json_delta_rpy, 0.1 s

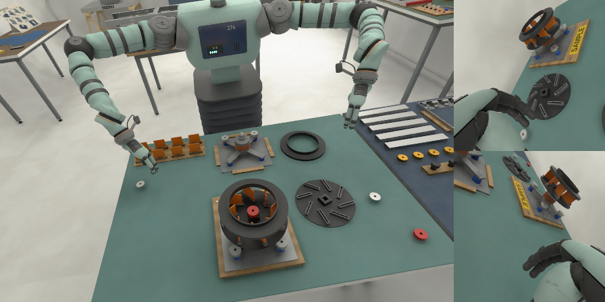R 486 -342 75, -1 0 -100, 76 65 0, 47, tips 13 9 105, 20 69 105, 5 69 105. L 531 331 173, 0 0 -100, -86 51 0, 48, tips 12 -9 104, 20 -69 105, 5 -69 106. Base. Camera 1098 -89 644, -74 3 -67, 13 99 -10

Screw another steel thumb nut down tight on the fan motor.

{"right": {"position": {"x": 4.7, "y": -13.9, "z": -9.0}, "rotation": {"roll": 0.0, "pitch": -0.2, "yaw": -0.4}}, "left": {"position": {"x": 0.1, "y": -0.4, "z": 0.0}}}
